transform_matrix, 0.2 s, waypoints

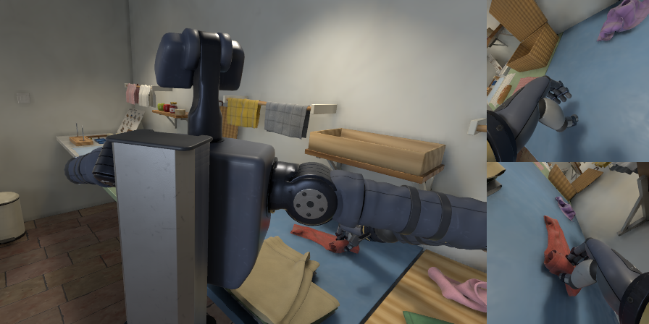R 469 -364 25, 35 9 -93, 71 62 32, 13, tips 15 28 125, 21 57 126, 4 56 126, -12 51 122, -28 52 109. L 509 253 97, 4 1 -100, -99 -11 -4, 38, tips 15 -20 124, 21 -73 125, 4 -73 125, -13 -74 121, -28 -76 109. Base. Camera -454 -217 556, 93 24 -27, 27 -96 5
right matrix: -0.612 0.711 0.347 0.469 0.776 0.624 0.091 -0.364 -0.152 0.325 -0.934 0.025; gripper: 0.013; thumb: 0.015 0.028 0.125; index: 0.021 0.057 0.126; middle: 0.004 0.056 0.126; ring: -0.012 0.051 0.122; little: -0.028 0.052 0.109
left matrix: 0.109 -0.993 0.044 0.509 -0.994 -0.109 0.008 0.253 -0.003 -0.045 -0.999 0.097; gripper: 0.038; thumb: 0.015 -0.020 0.124; index: 0.021 -0.073 0.125; middle: 0.004 -0.073 0.125; ring: -0.013 -0.074 0.121; little: -0.028 -0.076 0.109
base: 0.000 0.000 0.000

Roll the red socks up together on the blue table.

right matrix: -0.617 0.719 0.321 0.469 0.770 0.635 0.058 -0.363 -0.162 0.283 -0.945 0.028; gripper: 0.000; thumb: 0.015 0.032 0.125; index: 0.021 0.054 0.125; middle: 0.004 0.054 0.124; ring: -0.012 0.050 0.122
left matrix: 0.118 -0.992 0.044 0.508 -0.993 -0.117 0.008 0.253 -0.003 -0.045 -0.999 0.097; gripper: 0.039; index: 0.021 -0.074 0.125
